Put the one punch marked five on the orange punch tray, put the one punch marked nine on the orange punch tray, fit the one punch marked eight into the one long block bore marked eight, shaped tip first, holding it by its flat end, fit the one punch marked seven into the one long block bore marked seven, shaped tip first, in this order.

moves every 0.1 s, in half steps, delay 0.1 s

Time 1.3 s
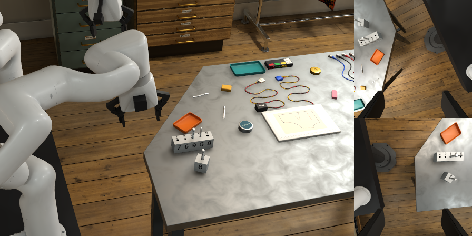C540 R489737523507599512597490523089e407689443 L459721606510599487401512510089e351679637

hold
L505504497498500500500
L512508495496498501485
L528518486490496500500
L546526478484494500471
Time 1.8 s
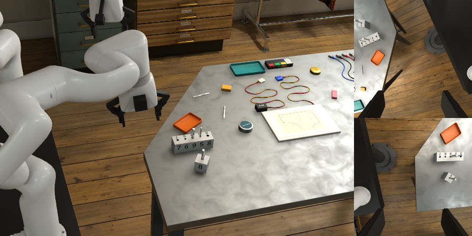C540 R489737523507599512597490523089e407689443 L461722605510598485401511509085e352678637

L565540470477490501500
L579550463473488500486
L586552459471486499500
L589554455469488499485
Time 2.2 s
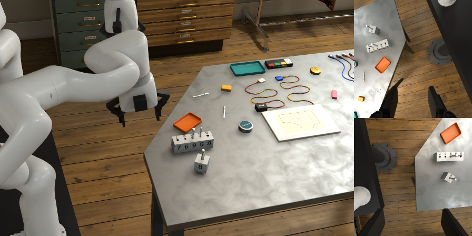C540 R489737523507599512597490523089e407689443 L474730599511595471401512501047e360678636

L589554455467488498500
L590556458468486497486
L590556458468484497500
L588556457468486497489
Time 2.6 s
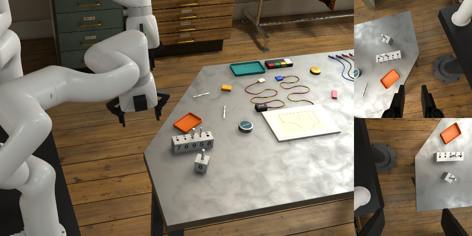C540 R489737523507599512597490523089e407689443 L492740590515587453401511490025e375678632

L588556457467486498500
L590558458467486498500
L589558455469486499500
L588558457470486497500
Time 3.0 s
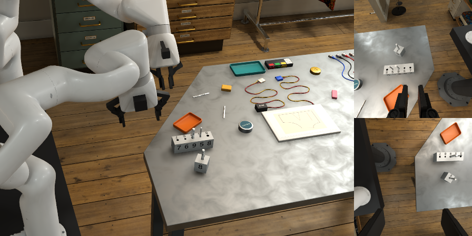C540 R489737523507599512597490523089e407689443 L509752582520576438403508479018e391683629

L588560457468486497500
L584560456468486497500
L577556463472488497500
L566552466476490498500
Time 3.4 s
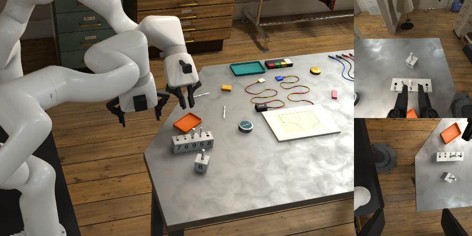C540 R489737523507599512597490523089e407689443 L526764573526562426405503469018e408693627

L549538475482492498500
L532528485488494499500
L516514492
hold
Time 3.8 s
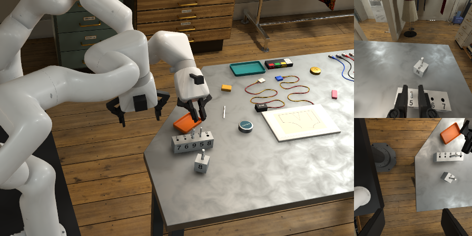C540 R489737523507599512597490523089e407689443 L535771569529554421406500465018e418702627

hold
hold
hold
L500508500
L500516500
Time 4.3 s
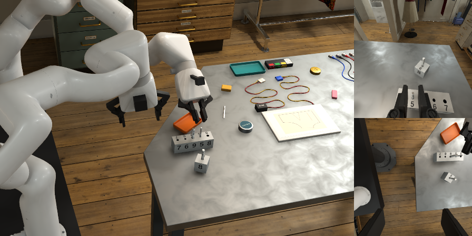C540 R489737523507599512597490523089e407689443 L535772569530553421406500465018e419703627

L500528500
L500532500
L500536500
L500536500
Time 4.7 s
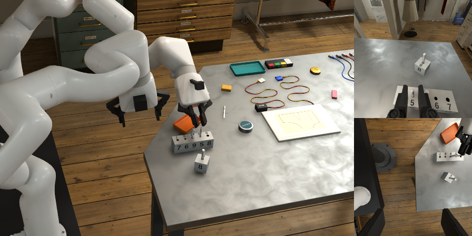C540 R489737523507599512597490523089e407689443 L535778569530553421406500465018e420705627

L500532502
L500522500
L500510500
hold
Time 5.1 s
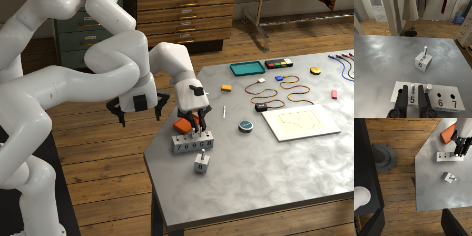C540 R489737523507599512597490523089e407689443 L535783569530553421406500465018e422707627

hold
L500500500500498500482
hold
hold
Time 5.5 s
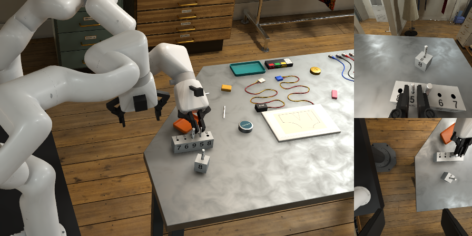C540 R489737523507599512597490523089e407689443 L535783569530553421407500464006e422707627

hold
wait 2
L500486500
L500472500
L500452500
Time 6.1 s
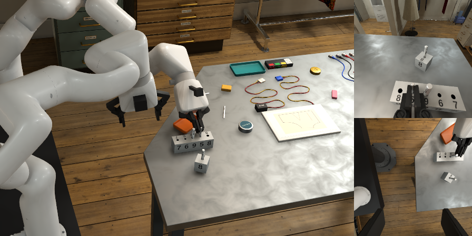C540 R489737523507599512597490523089e407689443 L535782569530553421407500464004e421706627

L500444500
L500442500
L500448500502502500500
L496466507511508498500
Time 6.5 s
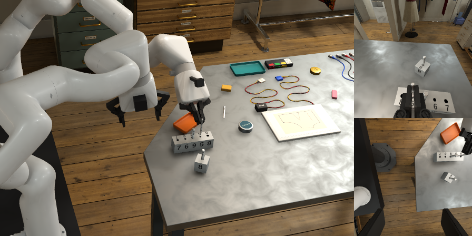C540 R489737523507599512597490523089e407689443 L535772569531553421407500464004e418703627

L495482513522512495500
L492496517530516493500
L490506514536520494500e495498476
L490508516536520494500
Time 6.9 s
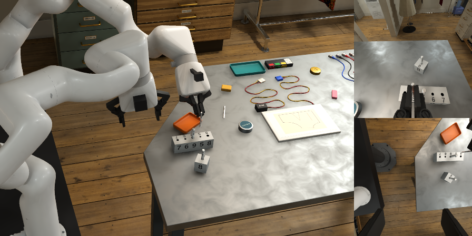C540 R489737523507599512597490523089e407689443 L534767571527562426405507471004e416701626

L492508519536520494500
L490512518536518494500
L490510516539518493500
L489510514539520493500
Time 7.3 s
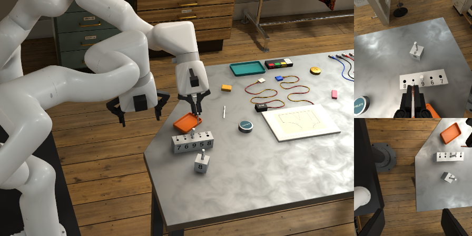C540 R489737523507599512597490523089e407689443 L532769574521577440402516487004e416701622

L490510516537520492500
L492514519536518494500
L490514518536518494500
L490512514537518492500
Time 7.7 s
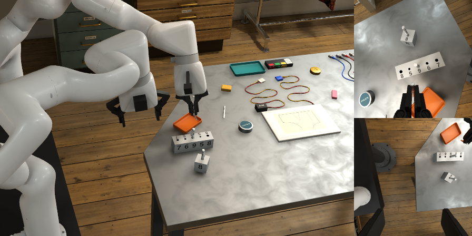C540 R489737523507599512597490523089e407689443 L530772578518589459403522505004e415701618

L488512516539520493500
L490514516539520493500
L490514514536518494500
L490516516536518494500
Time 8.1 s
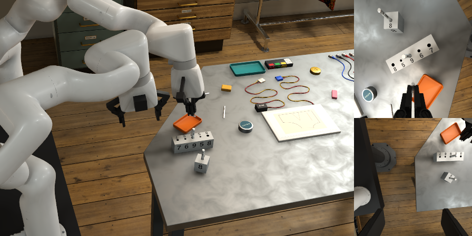C540 R489737523507599512597490523089e407689443 L528774581519596480406523524004e413700614

L488516516536518494500
L488518516537520492500
L488518516537520492500
L488518516539518493500
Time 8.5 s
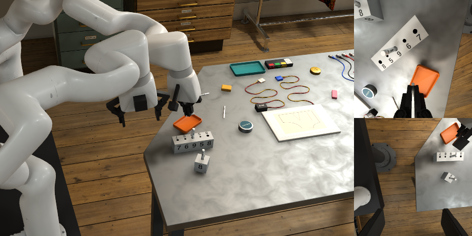C540 R489737523507599512597490523089e407689443 L526777584522598502411519541004e411700610

L488518516539518493500e481502467
L488520516537518492500e481502467
L488524516536518494500
L490522514532516493500
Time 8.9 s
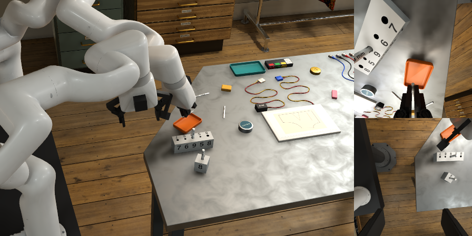C540 R489737523507599512597490523089e407689443 L523781587528593523418511556004e407700604

L491522512530516495500
L493520511521510497500
L494518507513506497500
hold
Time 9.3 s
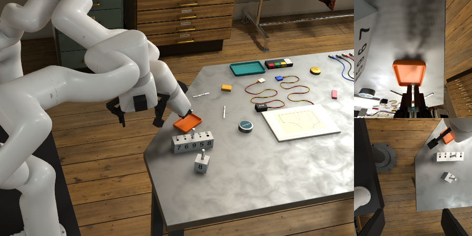C540 R489737523507599512597490523089e407689443 L522785590534586538425501566004e405701600

hold
L500498498500500500500
L500500500
hold
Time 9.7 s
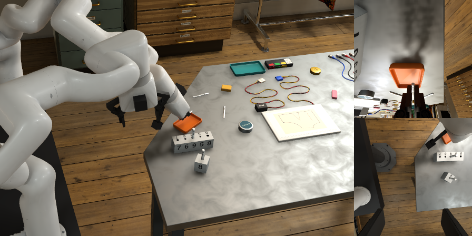C540 R489737523507599512597490523089e407689443 L521786590536585539425501567004e404701599

L500506500
L499514498500500502500
L499522498
L499524498
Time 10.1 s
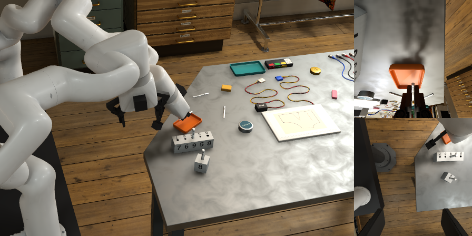C540 R489737523507599512597490523089e407689443 L521787590535585539425500566004e405702599

L500522500
L500522500
L500516500
hold
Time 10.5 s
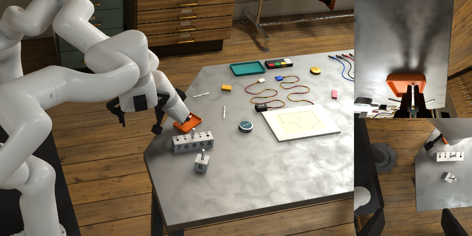C540 R489737523507599512597490523089e407689443 L521792590535585539425500566004e406703598

L500502500500500500510
L500500500500500500506
hold
hold
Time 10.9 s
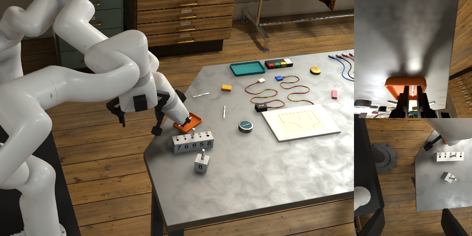C540 R489737523507599512597490523089e407689443 L521793590535585539425500566016e406703598

hold
hold
R506500493 L500490500
R514500485499500498500 L500478500
R528500468497502493500 L500460500
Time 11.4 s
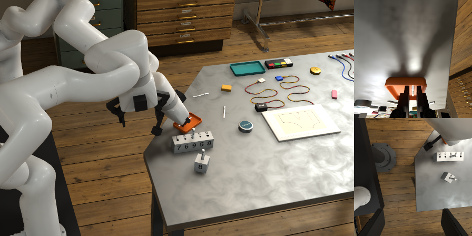C540 R489737522507599512597490523089e407689443 L521793590535585539425500566012e406703598

R540500454496502489500 L500452498500502500503
R556500437495502486500 L505444481503510497500
R565500427493502484500 L507444463506518491507
R570500420493502484500 L509444445509526488500e474488490
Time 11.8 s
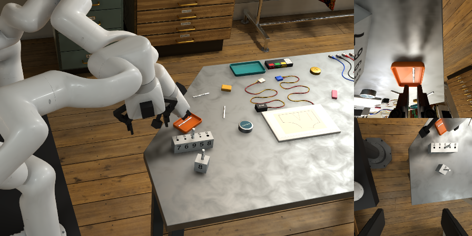C540 R497737514514599510596485522089e405690442 L522784589536585539427500568015e404700600

R571500418494502482500 L510448441510528486500e474490488
R572500420494502482500 L512454439510530484503e478492489
R570500422494504482500 L510460439512530484500e480494489
R562500430493504484500 L511466437512532484500e482498488
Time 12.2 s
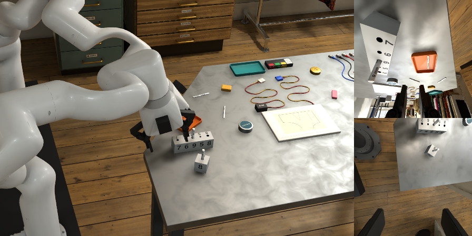C540 R513737496526596505594474522089e403690443 L524772576553577535443502582022e398698597

R551500442495502486500 L512474439510530484500
R536500459496500489500 L512490449508526485500
R522500474 L508508457507522489500
R511500490 L504520474506514493500
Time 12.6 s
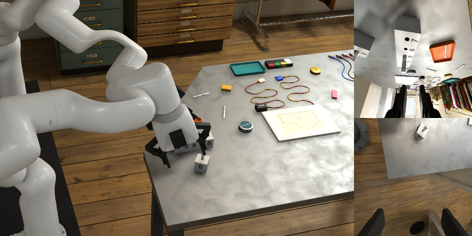C540 R522737486533594502592467521089e403690443 L526768565566569528460501592022e397699595

R505498495499502498500 L503520488
L500514498500502498500
hold
hold
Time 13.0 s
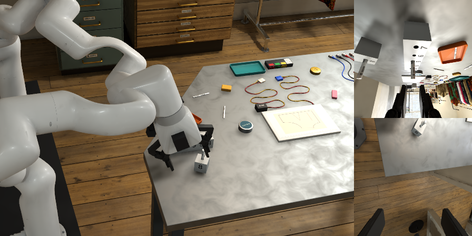C540 R523737485534594502592466521089e403690444 L526771562569567526465500594022e397700593

hold
L500508500
L500516500
L500528500
L500532500
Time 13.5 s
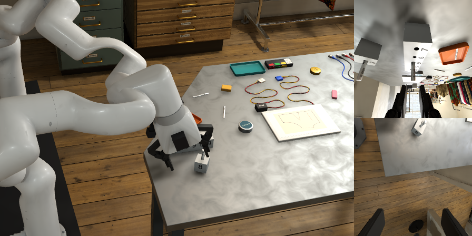C540 R523737485534594501592466521089e403690444 L526773562569567526465500594022e397701593

L500536500
L502534500
L500530500
L500522500
